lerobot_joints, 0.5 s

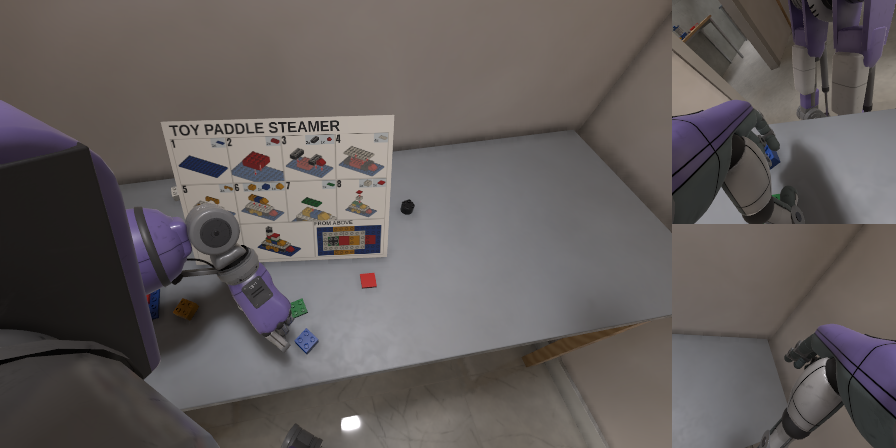R joints 131 44 -62 96 -101 107 -133, 494 -192 599, 0 0 -100, 100 0 0, 96, tips 15 -12 123, 21 106 124, 4 106 125, -13 107 122. L joints -2 53 -11 118 79 -74 -86, 213 227 44, 0 1 -100, 28 96 1, 29, tips 16 -16 107, 16 -78 108, 6 -43 74, -10 -40 66. Torso joints 476. Base. Head 30 55. Camera 126 36 615, 50 29 -82, 50 -87 0
{"right_j1.pos": 131.0, "right_j2.pos": 43.9, "right_j3.pos": -61.9, "right_j4.pos": 95.5, "right_j5.pos": -100.6, "right_j6.pos": 107.2, "right_j7.pos": -132.9, "right_grip.pos": 100, "right_thumb_x.pos": 14.9, "right_thumb_y.pos": -12.1, "right_thumb_z.pos": 123.1, "right_index_x.pos": 21.1, "right_index_y.pos": 105.7, "right_index_z.pos": 124.2, "right_middle_x.pos": 4.0, "right_middle_y.pos": 106.3, "right_middle_z.pos": 125.3, "right_ring_x.pos": -12.5, "right_ring_y.pos": 106.7, "right_ring_z.pos": 121.6, "left_j1.pos": -1.9, "left_j2.pos": 52.6, "left_j3.pos": -10.5, "left_j4.pos": 118.0, "left_j5.pos": 78.6, "left_j6.pos": -74.3, "left_j7.pos": -86.3, "left_grip.pos": 30, "left_thumb_x.pos": 16.1, "left_thumb_y.pos": -16.5, "left_thumb_z.pos": 106.7, "left_index_x.pos": 16.2, "left_index_y.pos": -77.5, "left_index_z.pos": 107.6, "left_middle_x.pos": 6.4, "left_middle_y.pos": -43.1, "left_middle_z.pos": 74.1, "left_ring_x.pos": -9.9, "left_ring_y.pos": -40.4, "left_ring_z.pos": 66.0, "t1.pos": 475.8, "forward.pos": 0.0, "left.pos": 0.0, "turn_left.pos": 0.0, "pan.pos": 30.0, "tilt.pos": 54.9}

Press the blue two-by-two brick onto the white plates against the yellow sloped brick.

{"right_j1.pos": 131.1, "right_j2.pos": 43.8, "right_j3.pos": -61.9, "right_j4.pos": 95.5, "right_j5.pos": -100.5, "right_j6.pos": 107.3, "right_j7.pos": -132.9, "right_grip.pos": 100, "right_thumb_x.pos": 14.9, "right_thumb_y.pos": -12.0, "right_thumb_z.pos": 123.1, "right_index_x.pos": 21.1, "right_index_y.pos": 105.6, "right_index_z.pos": 124.2, "right_middle_x.pos": 3.9, "right_middle_y.pos": 106.3, "right_middle_z.pos": 125.3, "right_ring_x.pos": -12.6, "right_ring_y.pos": 106.7, "right_ring_z.pos": 121.6, "left_j1.pos": 6.9, "left_j2.pos": 43.5, "left_j3.pos": -18.9, "left_j4.pos": 118.6, "left_j5.pos": 69.2, "left_j6.pos": -75.4, "left_j7.pos": -74.8, "left_grip.pos": 30, "left_thumb_x.pos": 15.5, "left_thumb_y.pos": -16.0, "left_thumb_z.pos": 106.6, "left_index_x.pos": 16.1, "left_index_y.pos": -77.6, "left_index_z.pos": 107.5, "left_middle_x.pos": 6.4, "left_middle_y.pos": -43.6, "left_middle_z.pos": 73.3, "left_ring_x.pos": -9.9, "left_ring_y.pos": -40.4, "left_ring_z.pos": 65.6, "t1.pos": 475.6, "forward.pos": -0.2, "left.pos": 0.0, "turn_left.pos": 0.0, "pan.pos": 30.0, "tilt.pos": 54.9}
